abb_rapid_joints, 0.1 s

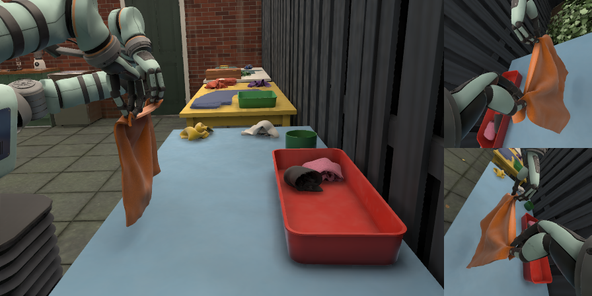R joints 114 69 -67 104 133 -79 27, 502 -91 300, 0 -1 -100, 50 86 -1, 0, tips 13 35 103, 17 46 105, 4 45 105. L joints 95 56 -37 108 121 -109 64, 504 88 300, 0 0 -100, -74 67 0, 2, tips 13 -34 103, 17 -48 105, 3 -49 105. Torso joints 165. Base. Camera 720 -766 425, -5 96 -29, 100 4 -4
T_ROB_R: MoveAbsJ [113.9,69.4,-67.4,104.1,133.3,-78.9,26.8], vmax, fine, tool0;
T_ROB_R: g_MoveTo 0.0;
T_ROB_R: Set_thumb [12.6,34.9,103.2];
T_ROB_R: Set_index [17.4,45.7,104.9];
T_ROB_R: Set_middle [3.6,45.4,104.5];
T_ROB_L: MoveAbsJ [94.7,56.4,-36.6,107.6,121.0,-109.2,64.4], vmax, fine, tool0;
T_ROB_L: g_MoveTo 2.0;
T_ROB_L: Set_thumb [13.0,-33.9,102.7];
T_ROB_L: Set_index [16.9,-47.7,104.5];
T_ROB_L: Set_middle [3.4,-49.1,104.7];
Set_torso [165.4];
Set_base [0.0,0.0,0.0];

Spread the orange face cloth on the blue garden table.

T_ROB_R: MoveAbsJ [113.8,69.5,-67.4,104.1,133.3,-78.9,26.8], vmax, fine, tool0;
T_ROB_R: Set_thumb [15.3,55.2,93.3];
T_ROB_R: Set_index [16.9,32.3,98.3];
T_ROB_R: Set_middle [4.1,38.2,101.2];
T_ROB_L: MoveAbsJ [94.7,56.4,-36.7,107.5,121.1,-109.3,64.5], vmax, fine, tool0;
T_ROB_L: g_MoveTo 0.0;
T_ROB_L: Set_thumb [15.8,-52.9,93.7];
T_ROB_L: Set_index [16.6,-34.0,98.5];
T_ROB_L: Set_middle [3.4,-42.4,101.4];
